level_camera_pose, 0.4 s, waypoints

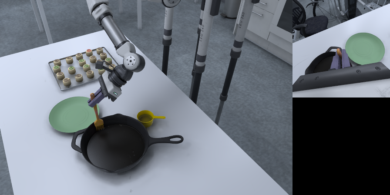R -205 668 690, -73 63 -27, -34 1 94, 6. Base. Camera 1590, 0 68 73, 100 0 0
R449667422427563473466501594006 B500500500

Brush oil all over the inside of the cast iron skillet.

R439667406426562474466500594000
